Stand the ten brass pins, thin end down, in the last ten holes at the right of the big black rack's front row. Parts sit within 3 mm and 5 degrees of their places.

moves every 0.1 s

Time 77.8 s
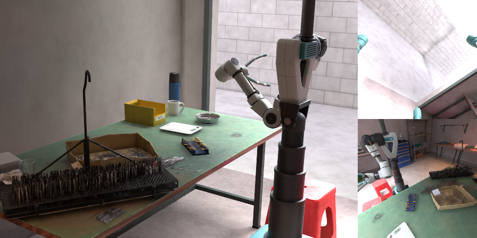C516 R616613917576507564563471428175t500404700i583548700m417548700e621653817

R500499498
B499503499
B497511496
B494522492
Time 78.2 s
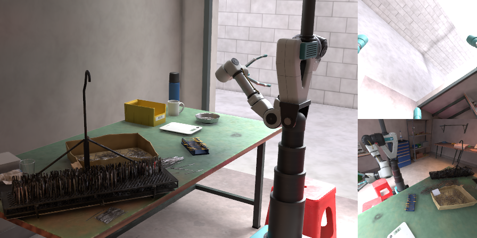C516 R617614915577508563563471428175t500404700i583548700m417548700e620653815

R498496495 B490534488
B487544485
B485552482
B484557480
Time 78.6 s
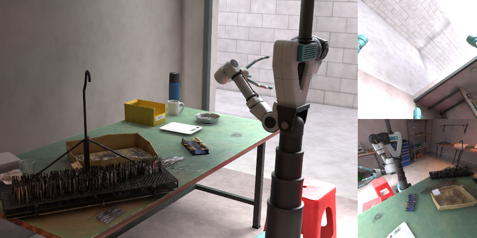C516 R616613896580507560559471425175t500404700i583548700m417548700e615653798

B483561478
B482563477
B482563477
B483561478
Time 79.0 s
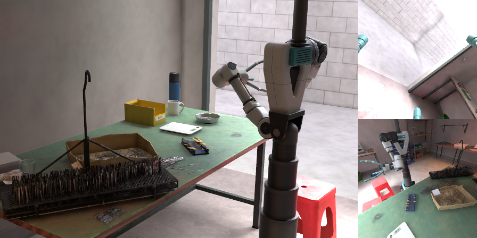C516 R614613870584507554554471421175t500404700i583548700m417548700e607653773

B484558480
B485553482
B487545484
R502500500 B489536487
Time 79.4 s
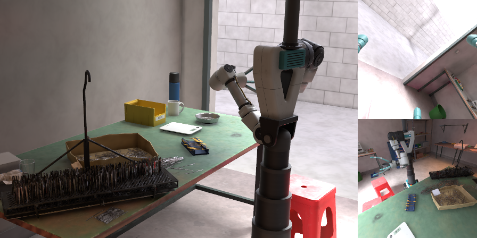C516 R611613850586507550549471418175t500404700i583548700m417548700e600653752

B492526491
B496515494
hold
hold
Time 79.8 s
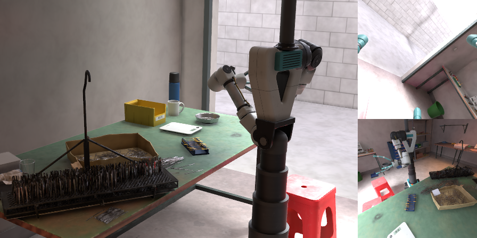C516 R611613845587507549548471417175t500404700i583548700m417548700e597653746

hold
hold
hold
hold
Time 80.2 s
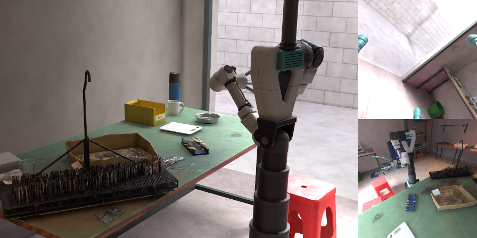C516 R612614846587507548548471417175t500404700i583548700m417548700e597653746

B500500500
R497496499501500499500
R495492502501499497500
R491485506502499494500
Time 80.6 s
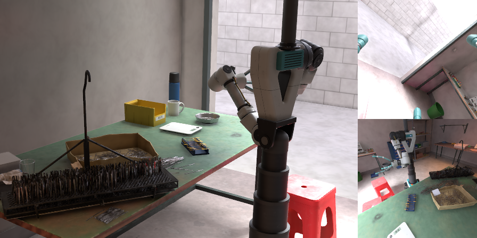C516 R611612846587505549548471417175t500404700i583548700m417548700e597653746

R485478508503498491500e502497516
R479470511505497488500e504496523
R474464514506497484500e505494528
R468456515507497480500e504492532
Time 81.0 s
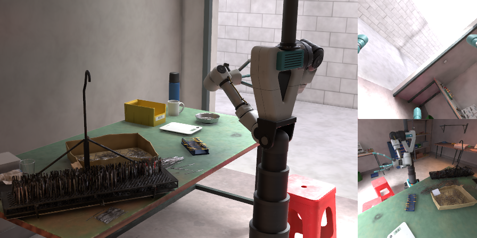C516 R603602850585490551546469417175t500404700i583548700m417548700e597652752

R462449515509498477500e505489537
R456443513511499473500e506487541
R450439511512500470500e508484545
R444436508514501466500e509481548
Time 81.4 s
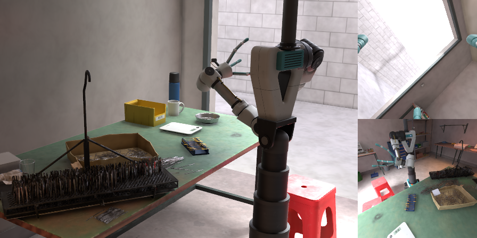C516 R588581855577459549537466413175t500404700i583548700m417548700e599648765

R439434505516504463500e511476551
R435436501519506459500e514472553
R431440497522510456500e517468555
R429447494525513453500e521464556
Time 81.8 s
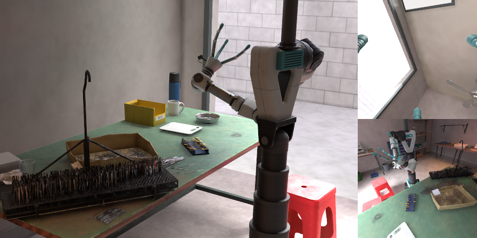C516 R565558854552420530515474405175t500404700i583548700m417548700e602639782

R431454492529517450500
R440466491532519450500e530466546
R451479491532518452500e533474535
R460492493529515454500e534482525
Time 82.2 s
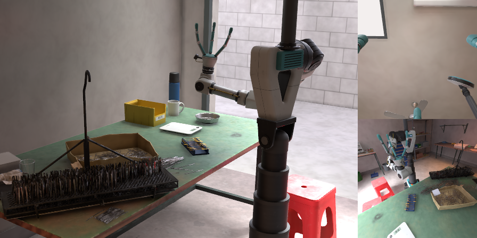C516 R542546849504400491490508401175t500404700i583548700m417548700e610628798

R464504498525514455500e533488517
R466516505521514455500e532490513
R467529515518517455500e532490512
R470540526516519455500e532489512
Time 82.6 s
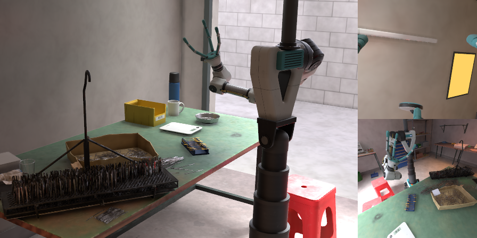C516 R527553850453417472486539409175t500404700i583548700m417548700e621625803

R474549536514521455500e531488512
R475554541515522456500e526483513
R469553533520520458500e514476517
R455544511528512463500e496466522
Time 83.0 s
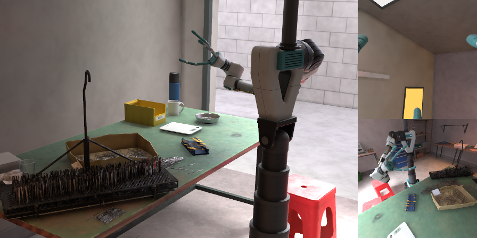C516 R515573863414455475490562422175t500404700i583548700m417548700e629620807

R445532486534501469500
R443522469536492474500
R450517465536488477500
R461516469536487478500
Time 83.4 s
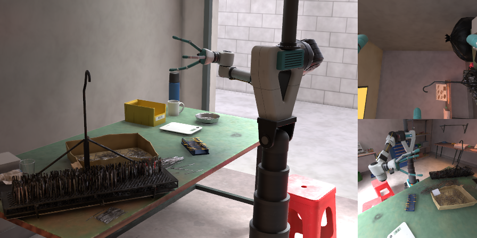C516 R496584853409494458516587453175t500404700i583548700m417548700e621606815

R473516477535487478500
R484516486534488478500
R493514495532489477500
R502512503530490477500
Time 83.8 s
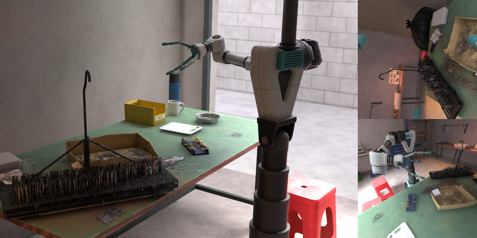C516 R491592849419533451542591492175t500404700i583548700m417548700e612589820

R510508510529491477500
R517504517527493478500
R523499522525495479500
R527494525523496479500
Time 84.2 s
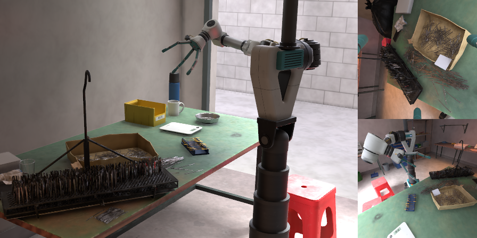C516 R498596856435565461561576522175t500404700i583548700m417548700e607573822

R530490526520497480500e488452499
R532487527518498481500e490453498
R533484526517499483500e493459497
R534482525515500484500
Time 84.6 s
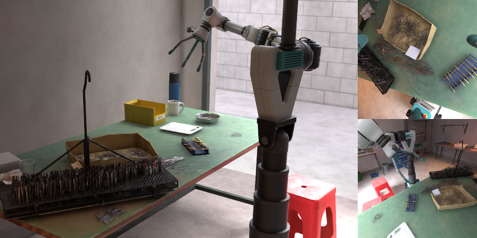C516 R509594866451583475574555538175t500404700i583548700m417548700e605558822

R532481522513501486500
R529482519511501488500
R526483515509501490500
R523485512507501491500
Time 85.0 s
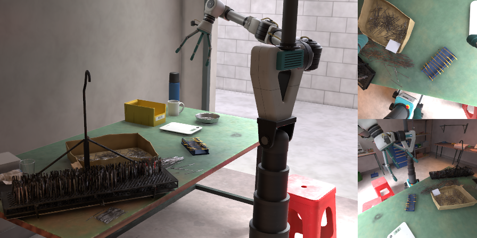C516 R519589874462591486581540543175t500404700i583548700m417548700e605549821

R518488509505501493500
R512490505504501495500
R507494502
hold
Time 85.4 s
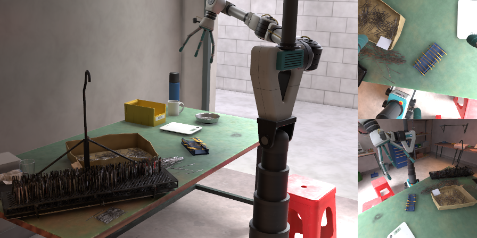C516 R524587877467594490583534543175t500404700i583548700m417548700e604545820

R502498498
hold
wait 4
R500498495
R501498495
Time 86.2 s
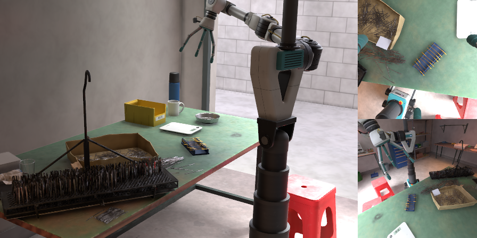C516 R524586877467594490584534543175t500404700i583548700m417548700e605545820

R501498495
hold
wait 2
R500500497
R500503497e496504499
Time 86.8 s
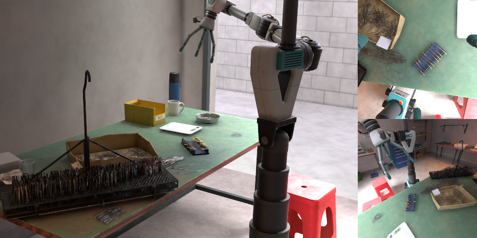C516 R524586877467594490584534543175t500404700i583548700m417548700e606545820

R500508497e495510501
R500514498e496516501
R500519498e497522502
R501525498e499527503
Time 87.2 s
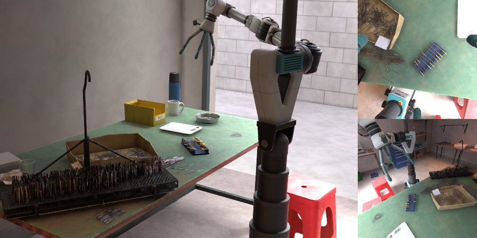C516 R524591877467594490584534543175t500404700i583548700m417548700e606549820

R501529498e500532504
R500534498e501536505
R500535497e501537506
R500534497e501536506
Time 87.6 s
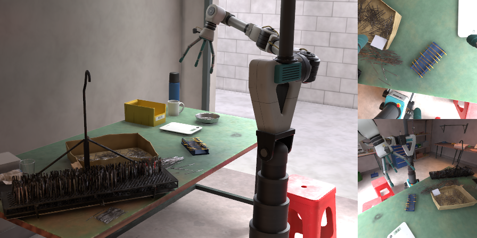C516 R524602877467594490584534543175t500404700i583548700m417548700e607560822

R500531498
R500519498500500500500e499522504
R500518498e498523504
R500519497e498526505
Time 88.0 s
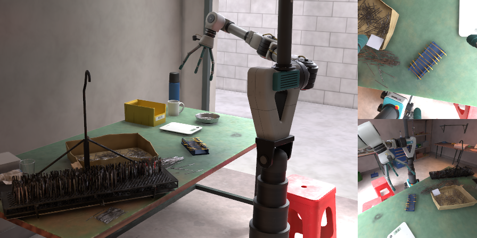C516 R524610877467594490584534543175t500404700i583548700m417548700e609569824

R500524498e499529506
R500519498e499523505
R500512497e497518504
R500510497e498513503
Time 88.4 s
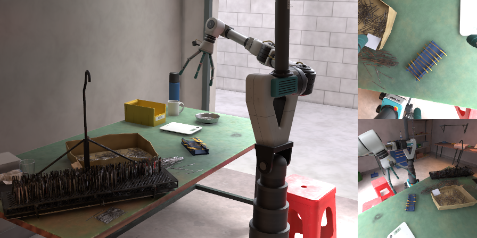C516 R524617877467594490584534543175t500404700i583548700m417548700e610577826

R500509498e498510503
R500510499e499512503
R500511498e499515504
R500515498499500499500e499519505
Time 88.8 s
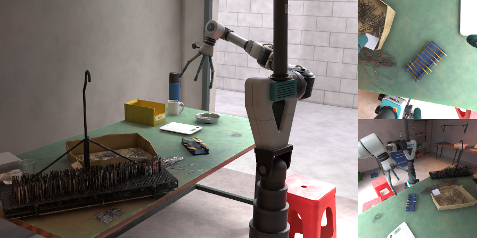C516 R524621877467594490584534543175t500404700i583548700m417548700e610581827

R500522498e500525506
R500526498e501531508
R500529498500500500500e503535510
R500527499e504535510
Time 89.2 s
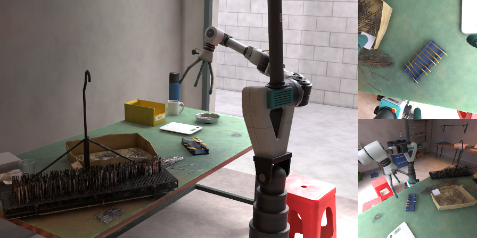C516 R524629877468594489584533543175t500404700i583548700m417548700e611590829

R500527498e504535510
R500527498e503534510
R500525498e502533510
R500525498e502533510
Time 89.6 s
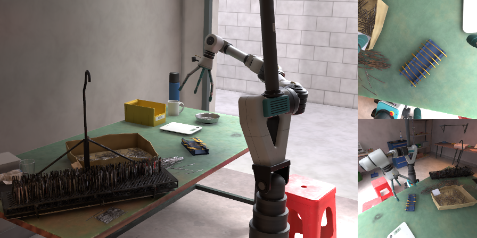C516 R524639877468594489584533543175t500404700i583548700m417548700e614601832

R500524498e501533510
R500524498e502532510
R501524498e502532510
R500522498e502531510
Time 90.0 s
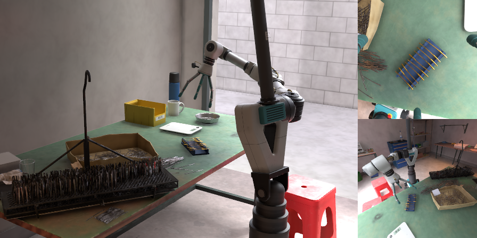C516 R524647877468594489584533543175t500404700i583548700m417548700e615611836

R500522498e502533511
R501521497e501534511
R501519497500500500500e501533511
R501512497e500528509
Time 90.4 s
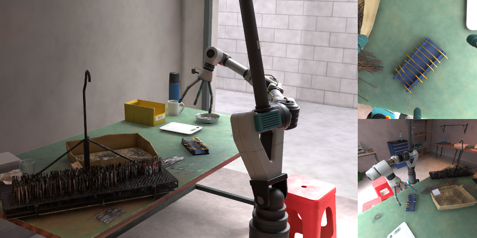C516 R524655877468594489584534543175t500404700i583548700m417548700e616622839

R501506497e499522506
R501501497
R501498497501500500500
hold
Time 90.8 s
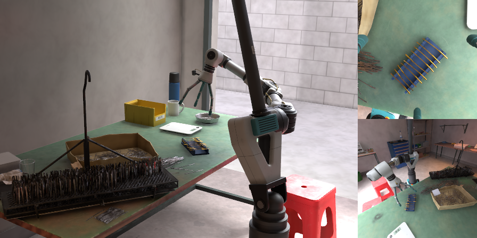C516 R524656876467594490584534543175t500404700i583548700m417548700e616626841

R500500499500500500500
hold
hold
hold
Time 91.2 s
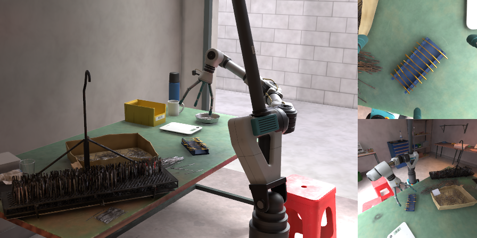C516 R524656877467594490584534543175t500404700i583548700m417548700e616627841

R500501496500501500500t500505500i495497500m505497500
R501503493500502500500t500511500i490495500m509495500
R502507489499504499500t500512500i490494500m510494500
R503510485498506499500t500511500i491495500m509495500
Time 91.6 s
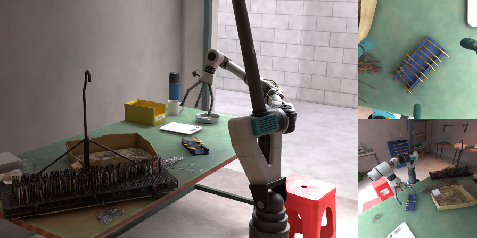C516 R525658875468594490585533541155t500416700i573542700m427542700e618627841

R504515480497509498500t500511500i490494500m510495500
R504518475497511498500t500511500i490494500m509495500
R506521472496512497500t500511500i491494500m509494500
R506522470496513497500t500511500i490494500m509494500
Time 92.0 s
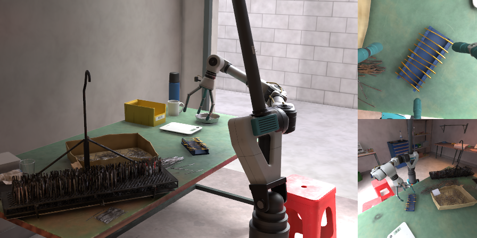C516 R526664867469595491590532529127t500431700i560535700m439535700e623631841

R506523470496514497500t500511500i490495500m510494500
R506524469496514497500t500511500i490495500m510495500
R506524469496514497500t500511500i490494500m510495500
R506524469496514497500t500511500i490494500m510494500
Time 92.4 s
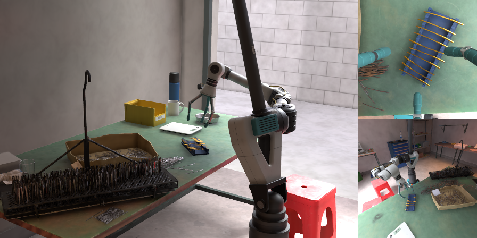C516 R529673857471595492595530512097t500445700i547527700m452528700e629635840

R507523470496514497500t500512500i490494500m510494500
R507523469496514497500t500512500i490494500m510494500
R507523469496514497500t500512500i490494500m510494500
R506524469496514497500t500512500i490494500m510494500
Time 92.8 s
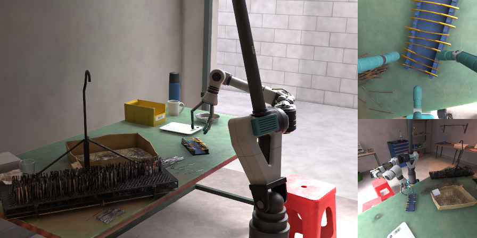C516 R531681848473596493596527495067t500461700i535520700m464521700e634638839

R506523470496513497500t500512500i489494500m511494500
R506522472496513497500t500513500i489494500m511494500
R505519475497511498500t500513500i489494500m511494500
R504515479498510498500t500513500i489494500m511494500
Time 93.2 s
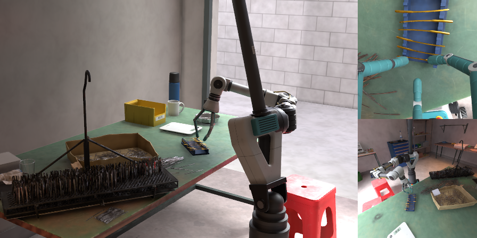C516 R533688839474596493595524480035t500478700i521512700m478513700e637641838

R503511484498507499500t500511500i489494500m511494500
R502507488499505499500t500506500i495497500m509494500
Rt500503500i495497500m505497500
Rt500504499i496497499m504498499
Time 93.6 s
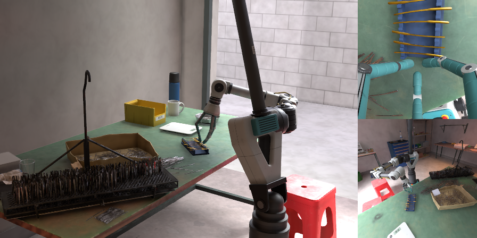C516 R534691836475597493594523475015t500487700i512507700m488507700e638642838

Rt500501500i498498500m501499500
hold
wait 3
R499499500
hold
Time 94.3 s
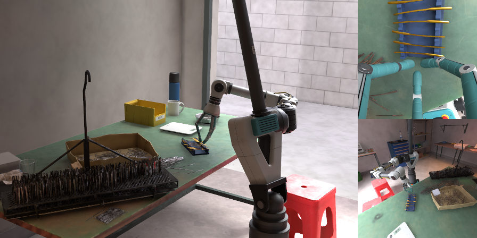C516 R534691836475597493594523475012t500488700i511506700m489506700e638642838

hold
hold
hold
R497501499501500497500
R493505500501500493500
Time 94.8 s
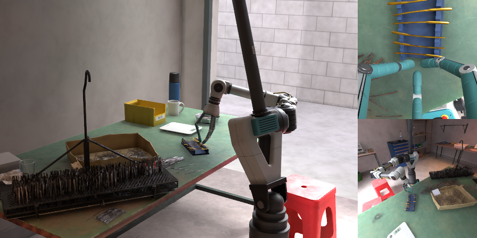C516 R534691836477597494594521475012t500488700i511506700m489506700e638642838

R487511501503500487500e462496508
R483516502504500482500
R483518502505500482500
R486519501505500485500
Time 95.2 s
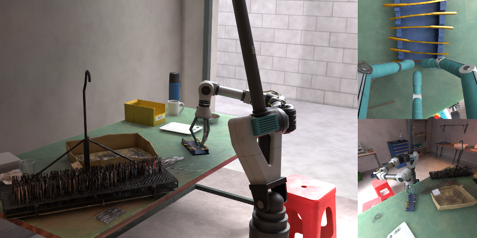C516 R530697837495600497597505475012t500488700i511506700m489506700e623640841

R492517500
R497513499
R499509500
R500505499
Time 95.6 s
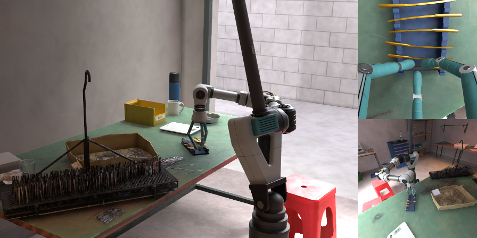C516 R529702838500600500597500475012t500488700i511506700m489506700e617641841

R500502499
hold
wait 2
R499499499
R499499499500500499500t500504500i497499500m503499500
